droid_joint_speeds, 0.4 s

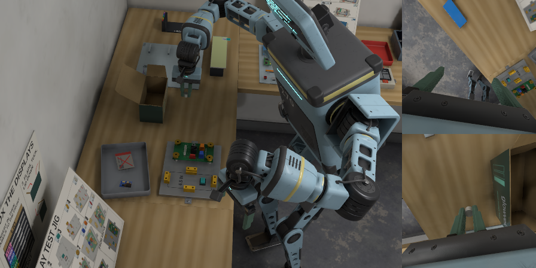R joints 101 78 -91 126 -99 82 -15, 370 -364 91, 0 -1 -100, 89 -45 1, 16. L joints 128 55 -88 89 100 -105 45, 513 361 306, 0 0 -100, 17 -98 0, 110. Torso joints 449. Base. Camera 958 1077 1430, -30 -64 -71, -93 38 5

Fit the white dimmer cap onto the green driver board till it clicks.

[-0.04, -0.68, 0.09, -0.06, -0.05, 0.14, 0.59, 1.00, 0.00, 0.00, 0.00, 0.00, 0.00, 0.00, 0.00, 0.00, 0.000, 0.000, 0.000, 0.000]
